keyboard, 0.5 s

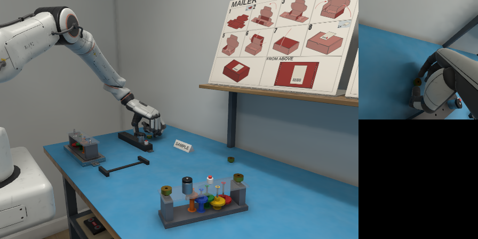R -141 358 1152, 3 100 0, 100 -3 -3, 18, tips 24 39 155, 25 94 157, 9 62 105, -14 57 94, -30 56 85. Base. Camera 361, 0 23 97, 100 1 0

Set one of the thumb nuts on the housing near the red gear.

> f3 x6 thumb 0 5 0 index 0 -4 -1
